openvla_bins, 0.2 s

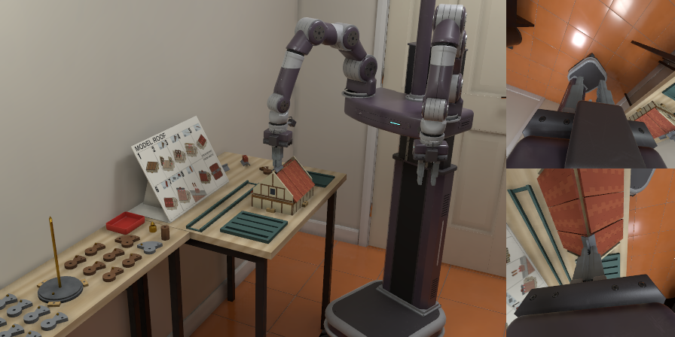R 89 -21 2124, 0 93 37, 89 17 -42, 3. L 526 35 1765, 1 92 40, -99 -5 14, 28. Base. Camera 948, 0 -93 -37

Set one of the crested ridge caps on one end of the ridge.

128 132 129 128 128 128 15 128 128 128 128 128 128 77 128 128 128
